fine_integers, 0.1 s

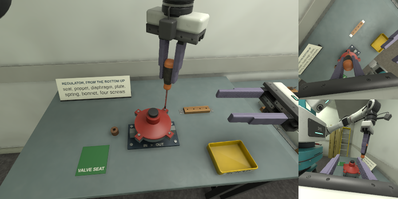R 375 -201 240, 0 100 0, 100 0 0, 71. L 478 -58 254, 0 0 -100, -58 -82 0, 29. Base. Head 0 46. Camera 151 0 490, 70 0 -72, 0 -100 0
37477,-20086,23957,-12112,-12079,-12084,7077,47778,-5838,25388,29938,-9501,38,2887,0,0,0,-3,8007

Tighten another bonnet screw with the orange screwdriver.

37477,-20081,23968,-12094,-12080,-12087,7077,47677,-5839,25388,31370,-1703,40,0,-6,-2,0,-28,7999
